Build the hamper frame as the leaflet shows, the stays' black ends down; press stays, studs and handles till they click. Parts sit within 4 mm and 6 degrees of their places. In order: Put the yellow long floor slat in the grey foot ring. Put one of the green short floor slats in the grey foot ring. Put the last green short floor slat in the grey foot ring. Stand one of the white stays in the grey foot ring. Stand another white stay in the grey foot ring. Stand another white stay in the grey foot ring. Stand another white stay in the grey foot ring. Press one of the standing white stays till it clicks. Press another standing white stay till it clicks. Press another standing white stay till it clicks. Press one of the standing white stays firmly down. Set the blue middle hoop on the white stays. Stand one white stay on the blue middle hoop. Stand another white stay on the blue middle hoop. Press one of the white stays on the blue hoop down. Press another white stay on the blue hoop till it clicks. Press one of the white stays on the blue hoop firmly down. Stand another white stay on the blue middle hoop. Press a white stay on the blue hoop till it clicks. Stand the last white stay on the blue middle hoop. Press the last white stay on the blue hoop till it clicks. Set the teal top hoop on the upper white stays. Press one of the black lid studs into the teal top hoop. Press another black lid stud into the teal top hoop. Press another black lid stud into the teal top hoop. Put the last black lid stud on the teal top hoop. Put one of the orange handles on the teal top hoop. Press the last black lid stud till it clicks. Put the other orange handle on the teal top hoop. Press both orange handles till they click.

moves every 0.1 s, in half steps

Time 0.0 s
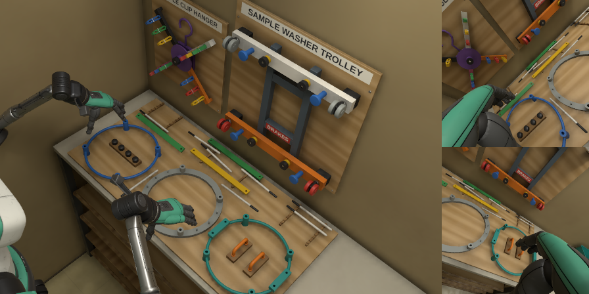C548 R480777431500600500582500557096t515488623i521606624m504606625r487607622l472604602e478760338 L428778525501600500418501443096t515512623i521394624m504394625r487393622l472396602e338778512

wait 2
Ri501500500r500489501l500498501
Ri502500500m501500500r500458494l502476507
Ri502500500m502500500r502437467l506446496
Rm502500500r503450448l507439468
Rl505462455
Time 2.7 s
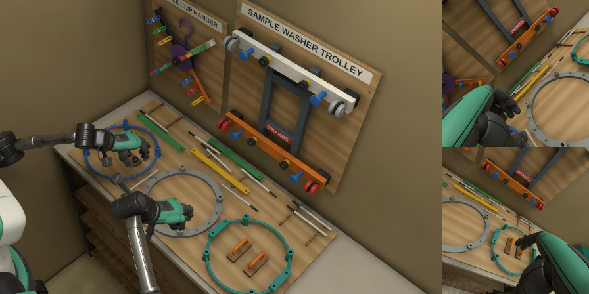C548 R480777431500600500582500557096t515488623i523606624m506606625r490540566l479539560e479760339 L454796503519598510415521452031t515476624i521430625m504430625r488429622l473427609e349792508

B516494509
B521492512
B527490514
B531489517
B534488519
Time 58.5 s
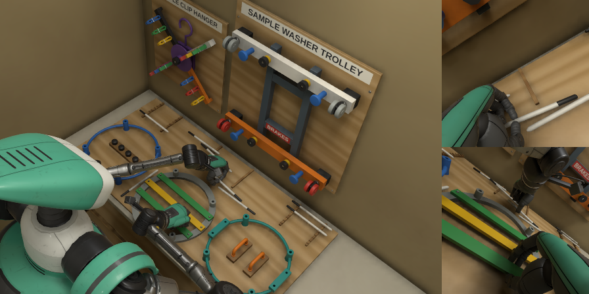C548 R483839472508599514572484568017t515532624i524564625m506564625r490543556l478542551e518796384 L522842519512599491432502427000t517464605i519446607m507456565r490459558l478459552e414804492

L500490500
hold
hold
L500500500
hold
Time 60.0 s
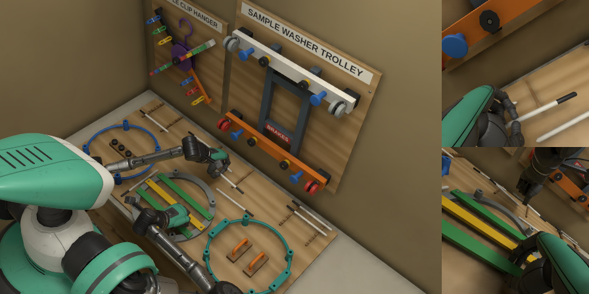C548 R483839473508599514572484568017t515532624i523563625m506564625r490543556l478542551e518796384 L522832519512599491432502426000t518463606i519447608m507455563r490457556l478459551e415802494

Li500505497
hold
hold
Rt502513496i499492498m500494498 L500486500
Rt500502500i500499500m500499500 L499472498501500502500
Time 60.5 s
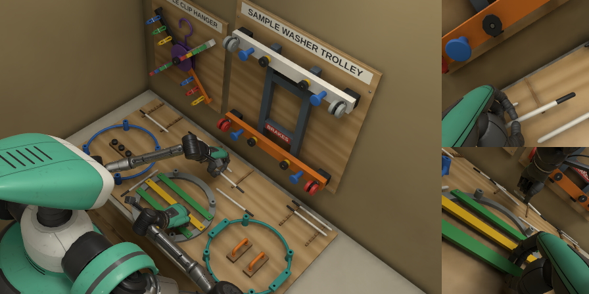C548 R483839473508599514572484568017t515532624i524564625m506564625r490543556l478542551e518796384 L522830519512599491432501426000t518463606i519447608m507455563r490457556l478459551e415802494

R500500500t500499500i500501500m500501500 L493464498505502503500
R500496500t500499500i500501500m500501500 L482462496512506506500
R498484497t500498500i500502500m500502500 L471464495521510511500
R501468494t500498500i500502500m500502500 L463468496530512515500t501494497
R519456495502500506500i500502500m500503500 L461472495534514517500t501493497i501507496
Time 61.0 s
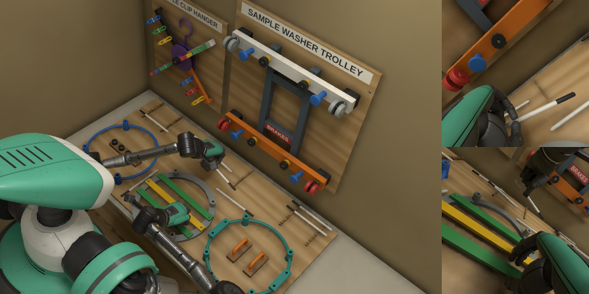C548 R483834472508599515572484568023t515529625i524567626m506567626r490543556l478542551e519795384 L514821519503600509427509433000t518463606i519446608m507455563r490457556l478459551e413800497

R546452497504498512500t500497500i500501500m500501500r500499502l500499501e529462462 L462476497534516517500t502492496i502508495
R582456494505496519500m500499500r500498506l501498505e536446429 L466480499535516518500t502491495i502509494
R613464488505498526500r500499504l501499504e532438401 L470482501535514518500t501490494i502510493
R626472482507498528500r500497504l501498504e522436391 L473482501535514518500t501489493i501511492
R630480477510496525500r500498504l500499504e509440399 L471484502535516518500
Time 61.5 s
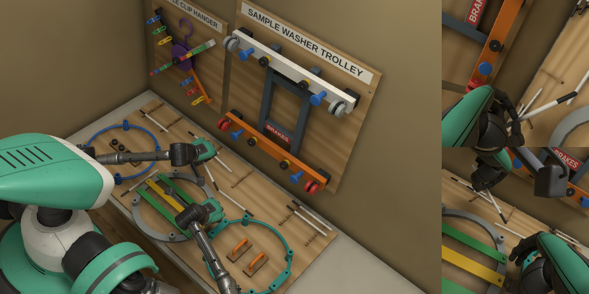C548 R509825469487597519572496570026t515526625i524568626m506567626r490540561l479539556e526782364 L505815520491590542416516448000t518463606i519447608m507455563r490457556l478459551e408798502

R629486473510498523500e500446413 L474484505534516517500
R628492468509498518500l500501503 L475486507534514517500t501491495i502509494
R626498467508498514500r500500502l501500502 L476482509534514517500t501492496i502508495m500499500
R624506466507500509500 L476484509535516518500t501496498i501505497l500499500e482482522
R623510472508500504500r500501501 L476482509535516518500e480480523
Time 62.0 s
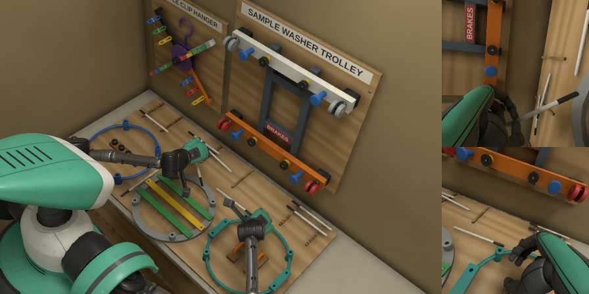C548 R543824461474593526571500571026t515526625i524568626m506567626r490539565l479539560e525771347 L498810523486569571407516467000t518463606i520447608m507455563r490457556l478458551e403795508

R624512476507500499500r500501501 L476482509534516517500
R624514484507500492500 L473480508534516517500t501494498
R622514493506500485500 L472480509534516517500
R619514509505500481500 L467478510534516517500i501506496
R617516525504502476500 L462478507534516517500t500494497
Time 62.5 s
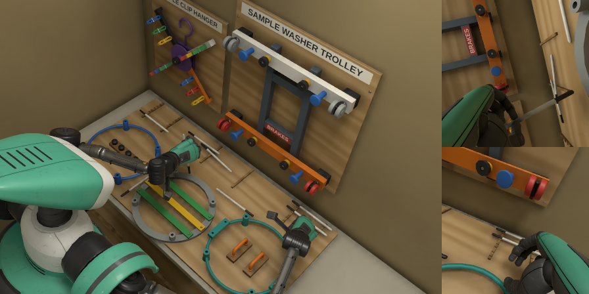C548 R578828460484593532570488570026t515526625i524568626m506567626r490540566l479539560e526773353 L490804526490541591401508486000t518463606i519446608m507455563r490457556l478458551e395790513

R610516543503502472500e511524583 L457484503532514515500
R599518555502500470500e507520593 L457492503528512513500
R566524552501500476500 L471508502517508509500
R535532541500500484500 L488522501i502507496
R514522522 L497518500
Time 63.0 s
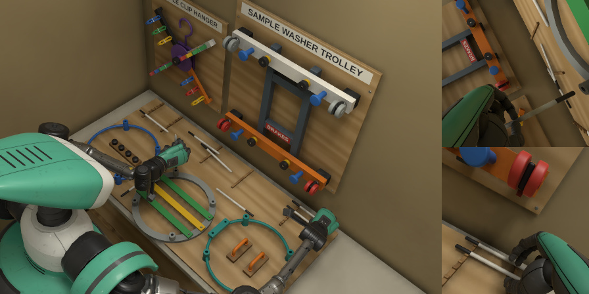C548 R598834471501594534567474569026t515526625i524568626m506567626r490540566l479539560e528780374 L483804527495524597400502494000t518463606i520446608m507455563r490457556l478458551e385788516

hold
R498500501 Lt501495498i500505497
hold
L500498500502500499500
hold
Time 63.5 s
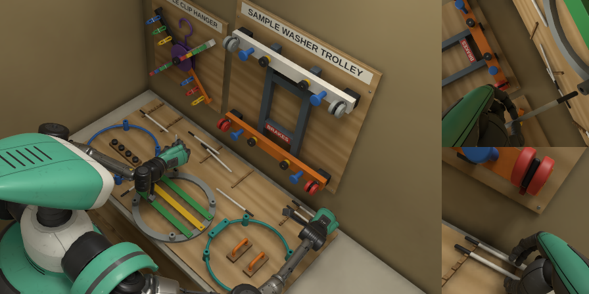C548 R598835472502594534567473569026t515526625i524568626m506567626r490540566l479539560e527780376 L483805527495523597400502494000t518463606i520446608m507455563r490457556l478458551e385789515

R498498501 L500500500
hold
hold
hold
R498512504t500502500i500498500m500499500 L498508501506500495500
R499526508500502500500t501508498i500496499m500496499r500500499l500501499 L498514501512500493500
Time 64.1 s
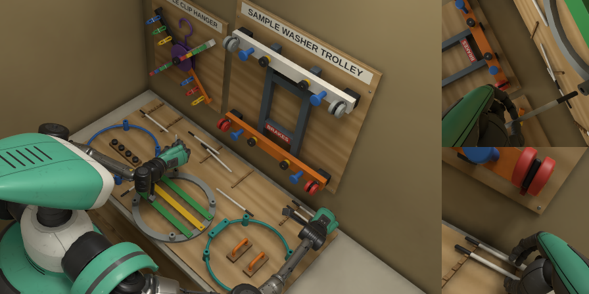C548 R598836472502594534567473569025t515526625i524567626m506567626r490540566l479539560e527780376 L483805527495522597400504494000t518463606i520446608m507455563r490457556l478458551e385789515

R500530510501502502500t500503500i500497500m500497500r499500500 L497512500509500495500
R500524510t500505499i500497499m500497499r500500499
R499514506t501511497i499494498m500495498r500500498l500500498 L500506500
Rt500501500i500499500m500499500r500500501l500500501 L500510500e503498500
Rt500505498i500497499m500497499r500500499l500500499 L500514500e503498500
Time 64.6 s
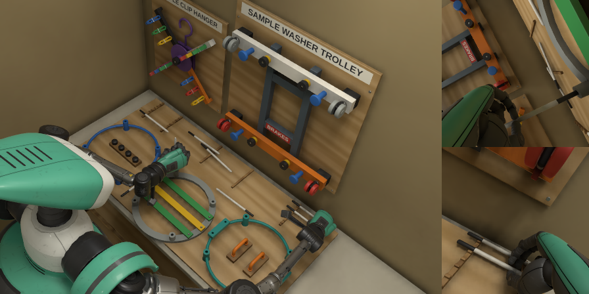C548 R598841474502594534568474569009t516537623i523561624m506561624r490540565l479539558e526783380 L483808527496518598400506494000t518463606i520446608m507455563r490457556l478458551e384790515

R500500500t501510497i499494499m500494498r500500497l500500498 L500512500
Rt500495502i500501501m500502501r500500501l500500501 L500508500
Rt499491503r500500502
Rt499490502i501505501m500505502l500500502
Rm500502500
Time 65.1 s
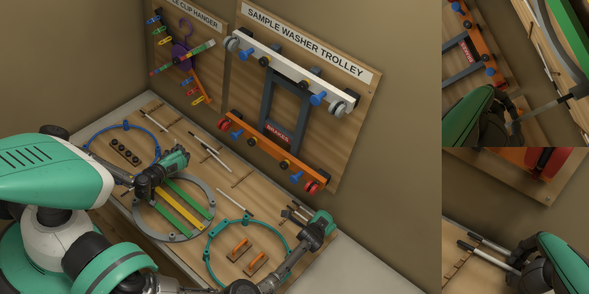C548 R598841474502594535568473569014t515533624i523562625m506563625r490540566l478539560e526783380 L483810527496518598400506495000t518463606i520446608m507455563r490457556l478458551e384790515

Rt500501501i500497500m500497500
Rt500503501i500495500m500495500l501500500 L499506498
Rt500504500i500495500 L499514498
Rt500506500i500495500m500495500 L500518500
Ri500495500m500495500 L500514500
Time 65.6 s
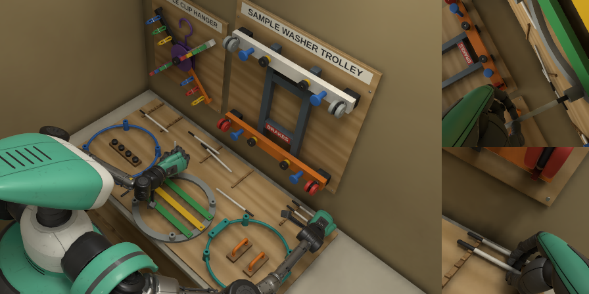C548 R598841474502594534568474569007t515536624i524558626m506558625r490540566l479539560e526783380 L483812527496518598400506495000t518463606i520446608m507455563r490457556l478458551e384791514

Rt500502500i500498500m500495500 L500508500
Rt500505498i499497499m500498499
Rt501513495i498494497m499495496r500500498l500500498 Lt502494497i500507496
Rt502520492i498490496m499491495r500500497 Lt502493497i501508495
Rt502521491i498489496m499490495r500500497l500500497 Lt502492496i501509494
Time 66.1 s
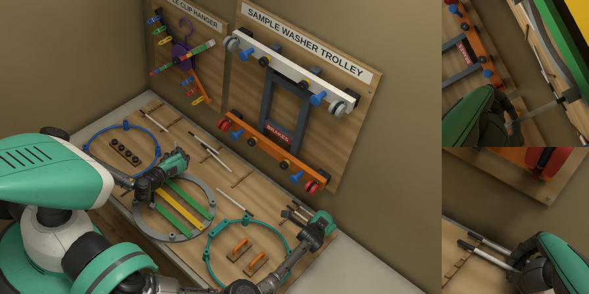C548 R598841474502594534568474569003t515538624i523556625m506556625r490540564l479539558e526783380 L483813527496518598400506495000t518463606i519446608m507455563r490457556l478458551e384792514

Ri498489496r500500497 Lt503491495i502510493
Rt502520492r500500497l501501498 Lt502489494i501511492
Rr500500497l501501498 Lt503489494
Rr500500497l501501498
Rl500500498
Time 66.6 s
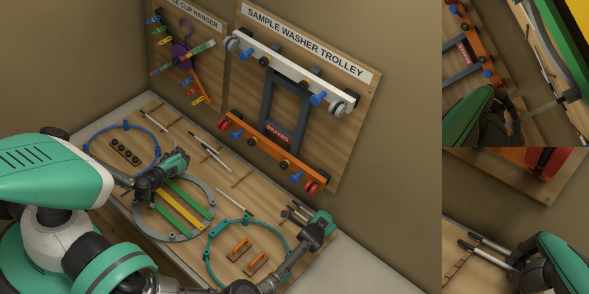C548 R598841474502594534568474569002t516539624i524556626m506556625r490540559l479541554e526783380 L483813527496518598400506495000t518463606i520447608m507455563r490457556l478458551e384792514

Rr500501497l500500498
hold
Rl500501498
hold
Rr499501499
hold
R502490499 Lt501494497i500506496
R502470499r500502499 Lt501500500i500501500
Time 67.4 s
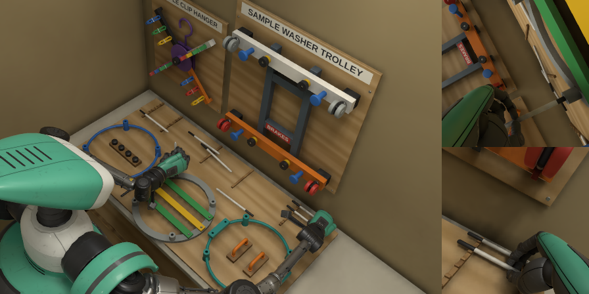C548 R598840474502594534568474569002t516539624i524556626m506556625r490542556l478541551e526783380 L483813527496518598400507495000t518463606i520447608m507455563r490457556l478458551e384792514

R492454483509496498500 Lt500501500i500499500
R477448457522486493500 L499502498t500502500i500498500
R454448442530480484500 L500498490t500502500i500498500
R429448449536476474500 L501494479t500504500i500495500m500500501r500501501l500501501
R412450465534474468500 L502494470499500498500t500506501i499492499m500501505r500502504l501502503
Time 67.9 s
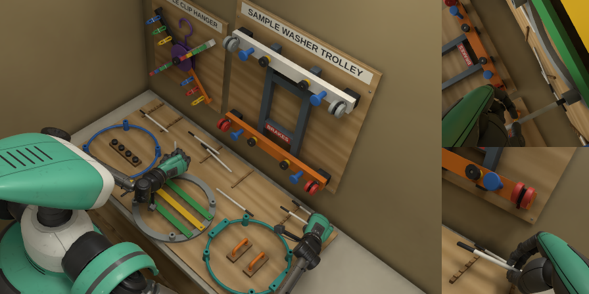C548 R589827465507584553554452569002t515539624i524556626m506556625r490543556l478542551e524783356 L483813525496518598400506495002t518466606i520443608m507455563r490457556l478458551e385792513

R408454480527476466500 L505494468493498498500t500503500m500502507r500501503l501502506
R403458490522476463500 L515496473483496495500m500502508r500501506l501501503
R395458493521474458500 L528500483470494491500i499499500m500500506l501502503
R391458494521472456500 L536504494460492488500m500500504r500500504l501501503
R389460495520472451500 L540508502456492486500r500500502l500501504e529504492
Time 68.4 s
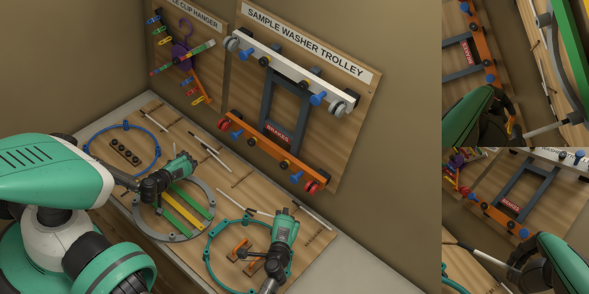C548 R562814462520566572515425565002t515539624i524556626m506556625r490543556l478542551e507798340 L488813519493538592401511488007t518469606i518437607m507456573r490459563l479461557e391795511

R391464497519472450500 L540514509453490486500r500500502l500500502
R392466498516470449500 L543516512453490486500l500500501
R395470499515470450500e437542504 L543518512453488486500m500500501r500501501
R398474499512468450500 L541520513455486487500r500501501
R400476499512468450500 L543524512456486486500
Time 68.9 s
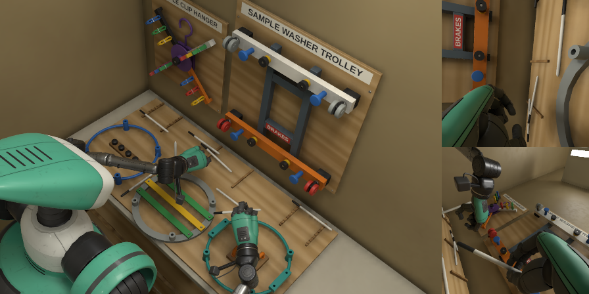C548 R534804461526545586462423552002t515539624i524556626m506556625r490543556l478542551e488813340 L500820521491575566405514472007t518469606i518437607m507457574r490460565l478461559e399797507

R403480500512468450500t501519492i498488495 L543526509456486486500
R406482497510466451500 L545526505456484486500
R411486496507466451500e499496496 L547526501456480486500
R414490497507464451500e511492494 L548528493458478485500
R417492494507464451500 L549526485459478484500
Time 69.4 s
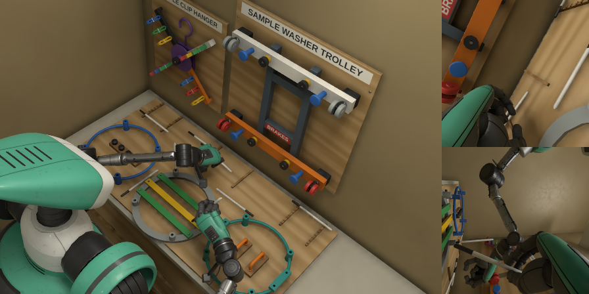C548 R509799461515528595419448528002t515539624i525555625m506556625r490543556l478542551e484814339 L513828520494596528413509451007t518469606i518437607m507457574r490460566l478461559e410799501

R418494493506464452500 L551526470461476482500
R421498493506464452500 L551524455465474482500
R425504492504462453500 L550524440468472482500e536508462
R430510489504462453500 L548522432472474481500
R446520489503470462500 L538524442482480486500
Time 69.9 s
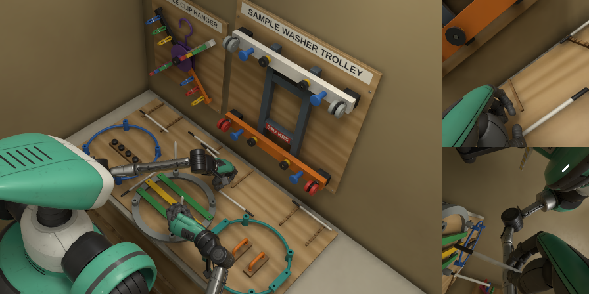C548 R487800459493521597401489495002t515539624i525555625m506556625r490543556l478542551e490811340 L527835506508600495429502430007t518469606i518437607m507457574r490460566l478461559e420801491

R465530492501480476500 L522530463491490492500
R482528496499488488500t502517494i497491497m500491496 L509526483496496495500
R493514501t502513495i497492497m500493496
L500500500500500500500
R500500500500500500500m499493497
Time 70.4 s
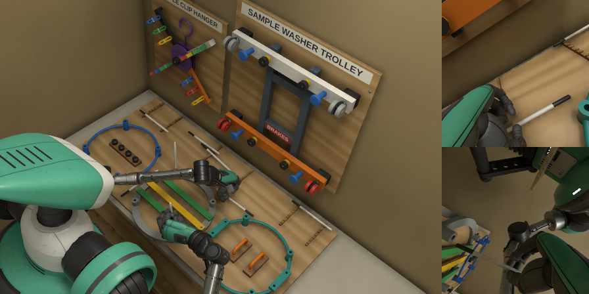C548 R482805459486522596401501485003t515538624i523555625m507556625r490543556l478542551e492811340 L530840501512599491433501426007t518469606i518437607m507457574r490460566l478461559e422803487

Rt502514495i499492497
hold
hold
L500500503
hold
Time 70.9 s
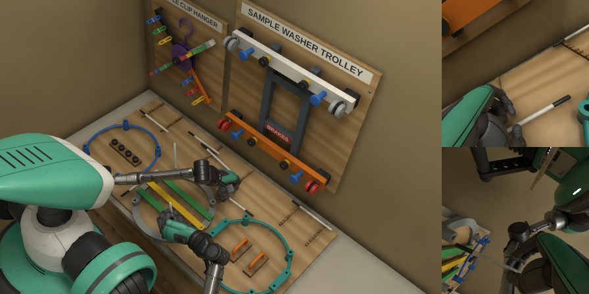C548 R482805458486522596401501485003t515538624i524555625m506556625r490543556l478542551e492811340 L530840501512599491432501426007t518469606i518437607m507457574r490460566l478461559e422803487

hold
L498498501
hold
hold
hold
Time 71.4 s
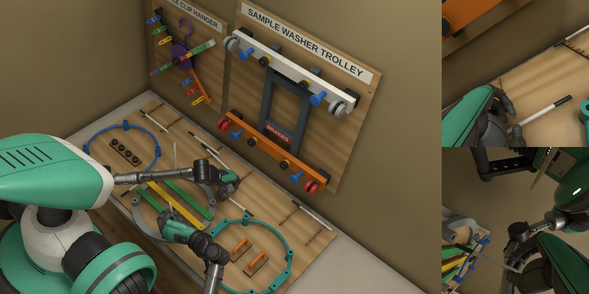C548 R482805458486522596401501485003t515538624i524555625m506556625r490543556l478542551e492811340 L530839501512599491432501426007t518469606i518437607m507457574r490460566l478461559e422803487

R500506500495500507500 L500512497
R500510500491500512500e506498501 L502526496
R498508501 L505530496
L505526496
R500506500 L502516496
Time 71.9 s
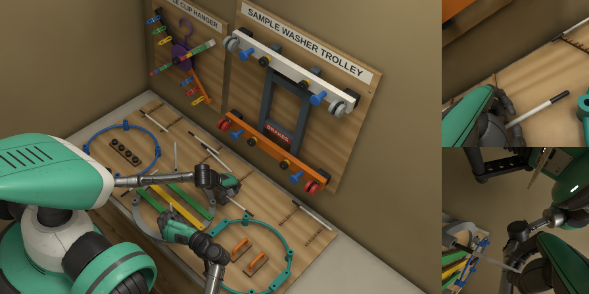C548 R482807459484525596401495485003t515538624i524555625m506556625r490543556l478542551e492811341 L531845500512599491432501426007t518469606i518437607m507457574r490460566l478461559e422804485

R500510500
R500514500
R500514500 Lt500501501
hold
Li499500501
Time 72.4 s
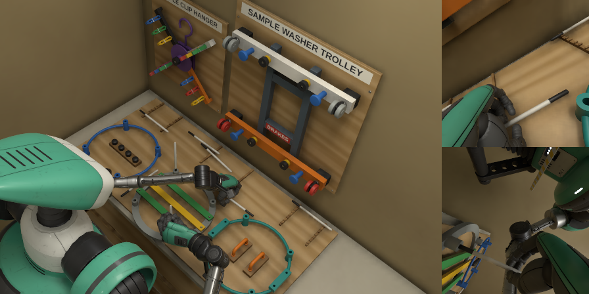C548 R482810459484525596401495485003t515538624i524555625m506556625r490543556l478542551e491811340 L531845500512599491432502426007t518469606i518437607m507457574r490460566l478461559e422804485

hold
hold
Lt500501501
hold
hold
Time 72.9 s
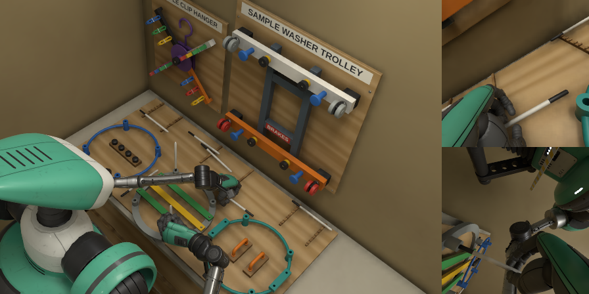C548 R481810459484525596401495485003t515538624i524555625m506556625r490543556l478542551e491811340 L531845500512599491432502426007t517469606i518437608m507457574r490460566l478461559e422804485

hold
R500502500
R500510500 Lt500502501
R500520500 Lt500502502i500500501
R503524500
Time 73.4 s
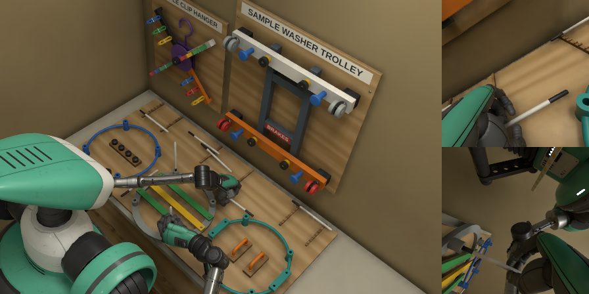C548 R482812458484525596401496485003t515538624i524555625m506556625r490543556l478542551e490812340 L531845500512599491432502426007t517469606i518437608m507457574r490460566l478461559e422804485

R501522502
R500522500t503515495i498491497m500493496
R502524499t506517494i498490496m500491495
R501518502t509520493
Rt510521492i498490496m499491496
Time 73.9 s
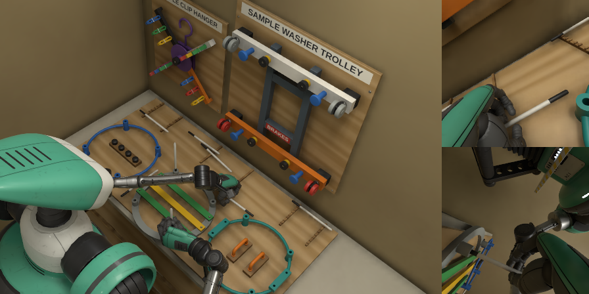C548 R481815458484524596401495485002t511537624i524554625m507555624r490543556l478542551e489812340 L531845500512599491432502426007t518469607i518437608m507457574r490460566l478461559e422804485

Rt510522492 Lt500503501
Rt511522492
R503510500
R503504500
R503494500
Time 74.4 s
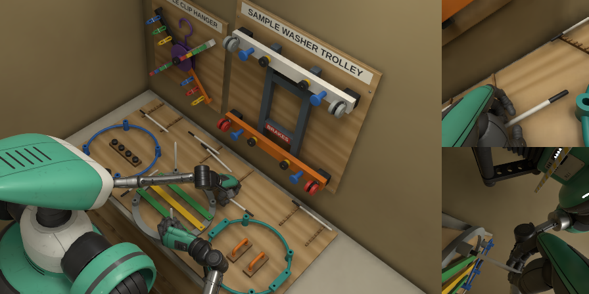C548 R481815458484524596401495485002t512538624i524554625m507555625r490543556l478542551e489812340 L531845500512599491432502426008t518470607i518437608m507457574r490460566l478461559e422804485

R503488500
R501490502 Li499500500
Rt508519493m499492496
Rt508515495i497492497m499494497 Lt500501501
hold
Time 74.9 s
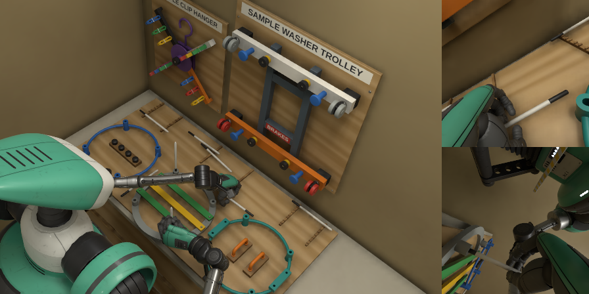C548 R482814459484525595401495485002t515538624i524555625m507555625r490543556l478542551e490812340 L531845500512599491432502426008t518470606i518437608m507457574r490460566l478461559e422804485

hold
R500502500t506516494
R500506500t506518493i498490496m499493496
Rt506520492i498489495m499492495 Lt500501501
Rt505518493i498490496m499493496
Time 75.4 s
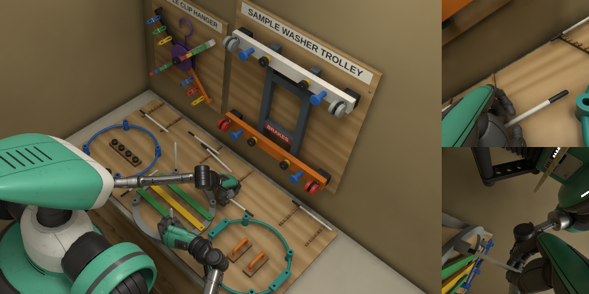C548 R482814459484525596401496485002t516538624i523555625m506555625r490543556l478542551e489812340 L531845500512599491432502426008t517470607i518437608m507457574r490460566l478461559e422804485

Rt506520492m499492496
Rt506521491i498489495
Rt506519492 Lt500500501i500501500
Rt506521492 Lt500495500i501505500
hold
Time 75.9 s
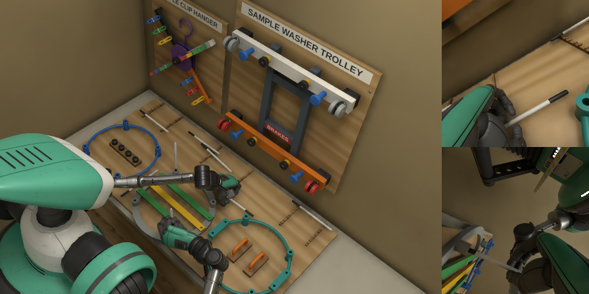C548 R482814459485525596401496485002t516538624i523555625m506555625r490543556l478542551e489812340 L531845500512599491432502426007t517469607i518438608m507457574r490460566l478461559e422804485

Li501505500
Li500505500
Lt500498500i500505500
Lt500498500i500505500
Lt500499500i500501500
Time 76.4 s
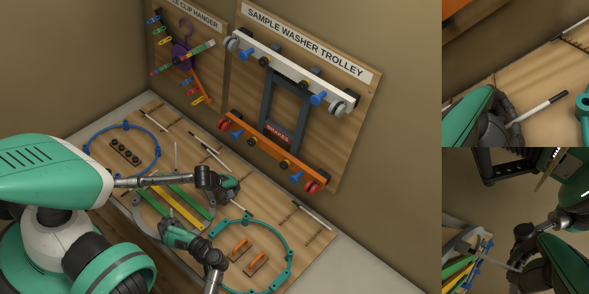C548 R482814459484525596401496485002t515538624i523555625m506555625r490543556l478542551e489812340 L531845500512599491432502426000t517465606i519445608m507457574r490460566l478461559e422804485

Lt500500499i500501499m500500499
Lt501498498i501503498m500500497r500500497l501499498
hold
Lt500497499m500500497r500500497l501500497
Li500503499m500500497r500500497l500500498
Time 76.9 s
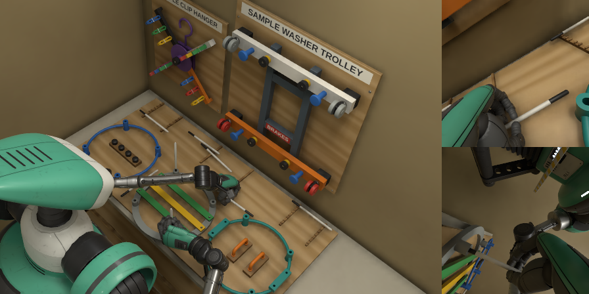C548 R482814459484525596401496485002t515538624i523555625m506555625r490543556l478542551e489812340 L531845500512599491432502426000t518464605i519446607m507457571r490460563l479461557e422804485

Lm500500497l500500498
Lm500500497r500500497l500500498
Lm500500497l501499498
L498498501
L498492501m500499498r500499498l500499498
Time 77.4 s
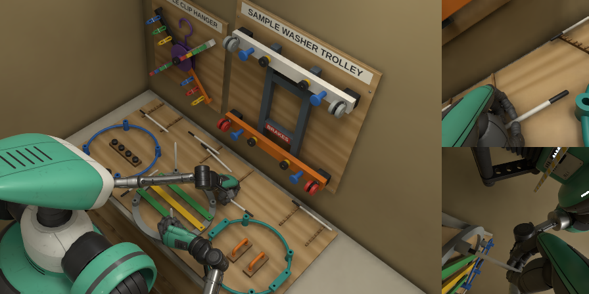C548 R482814459484525596401495485002t515538624i523555625m506555625r490543556l478542551e489812340 L531845500512599491432501426000t518464605i519446607m507456567r490460559l479460554e422804485

L498486501
L500484500
R500502500 L500484500t501497499i501504499m500500499r499498499
L500484500
Rt505520492 L500488500
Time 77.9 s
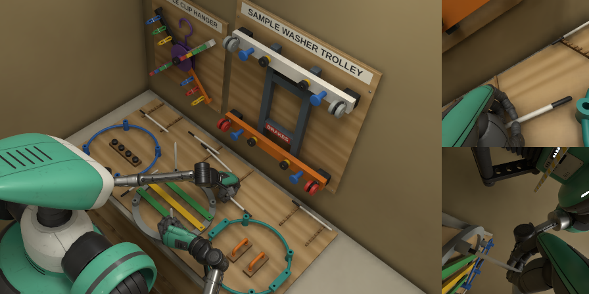C548 R482814459484525596401496485002t515538624i523555625m506555625r490543556l478542551e489812340 L531842500512599491432501426000t518464606i519447608m507456565r490458557l478459552e422803486

Lt500496499
hold
hold
L500482500t500495498i500505497
L500464500t501494498m500500501r500500501l500500501
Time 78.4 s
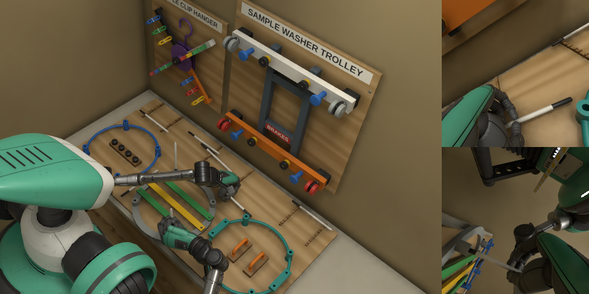C548 R482814459484525596401495485002t515538624i523555625m506555625r490543556l478542551e489812340 L531840500512599491432501426000t518464606i519447608m507456565r490458557l478459552e422803486

L500458500t501493497i501506496r500500502
L500462500m500500502
L502478499t501493496i502508495
L502492499
Lt501491496m500500499r500500499
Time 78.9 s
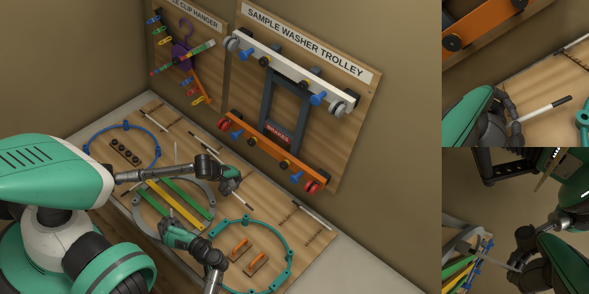C548 R482814459484525596401495485002t515538624i523555625m506555625r490543556l478542551e489812340 L531832500512599491433501426000t518464606i521447608m507456567r490458559l478459553e423801487

Li500509494
Rt504516494i499492497m500494497 L498496501m500500498r500500498l501500499
Rt501505498i500497499m500498499 L500482500t500494497i499506496m500499498r500499498l500499498
R502500499t500499500i500501500m500501500 L498466501503502500500
Rt500499500m500501500 L494460502513512500500m500500498e494490518
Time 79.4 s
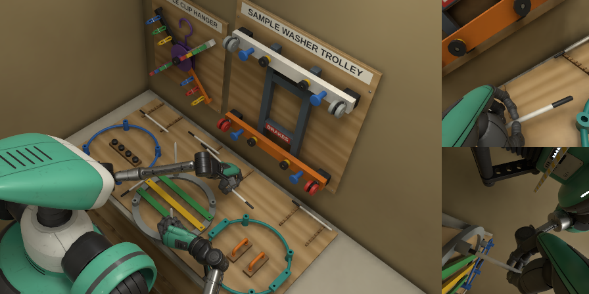C548 R482814458484525596401495485004t514537624i524556625m506556625r490543556l478542551e489812340 L531828500512599492432502427000t518464607i520447608m507455564r490457557l478458552e424800488

R500500497t501499500i499502500m500502500 L488462504524520499500t501494497r500500499e481494528
R503496485t501498500i500502500m500502500 L485466507534526498500
R507490469498502501500t501494500i500505500m500505500r500499501l500499501 L483468508540530499500
R519488460494506505500m500505500r500499502l500499504 L485470510542532498500
R537488456486510511500m500503500r500498506l500499503 L483472511543532497500
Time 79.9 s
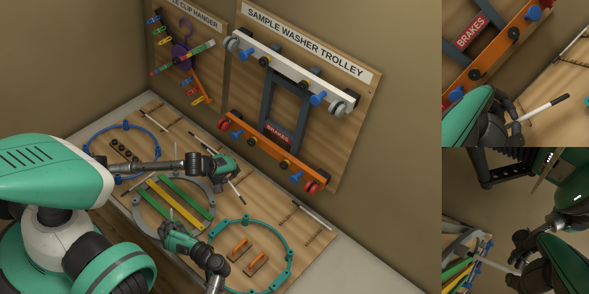C548 R484813453486527595401493487015t515532624i523561625m506562625r490542557l478541553e488809335 L527819503515597520417523449000t518464607i520447608m507455563r490457556l478458551e417799495

R563484463474520518500t500499500r500499504l501499506e517464466 L486476514543532497500
R581480474464528523500r500499507e530458474 L488480514543530497500
R593474488463534527500l501499504e540460486 L488482514544530498500
R592468501461538528500r500499503 L490482513543530499500
R591460512464538528500r500500502 L491484512543528499500t501493496i501507496
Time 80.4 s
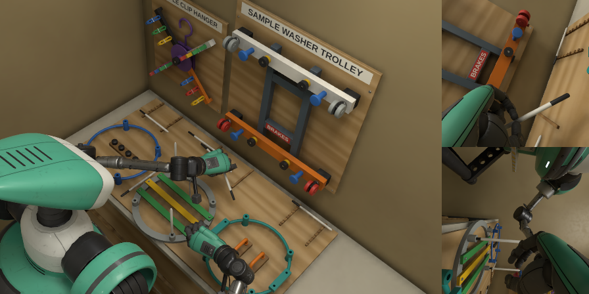C548 R506808447501554584406472518017t515531624i523562625m506563625r490540565l479539559e497799330 L524813508528581552408538489000t518464607i520447608m507455563r490457556l478458551e407798504

R589454522467540529500r500500501 L490482510543528497500
R585446530468542530500e568440518 L489486506544528498500t501492496
R581440538471542531500e569432522 L491486502544528498500t501494497i500506496
R577430544475544533500e561440536 L492486496547526499500
R573422547479544534500 L490488490546524500500
